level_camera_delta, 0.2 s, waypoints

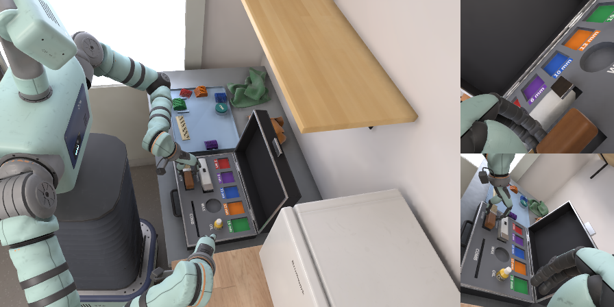R 30 819 301, 3 99 10, 32 -11 94, 50, tips 13 8 105, 18 70 106, 3 71 105. L -29 997 661, 0 100 0, -97 0 -23, 23, tips 13 -20 104, 17 -56 105, 4 -57 105. Base. Camera 1061, 9 79 60, 99 -12 0

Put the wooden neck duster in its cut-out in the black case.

R500500500500500500499t499500500i500499500m500500500 L500500500500500500485t501487496i500510497m500505498 B500500500
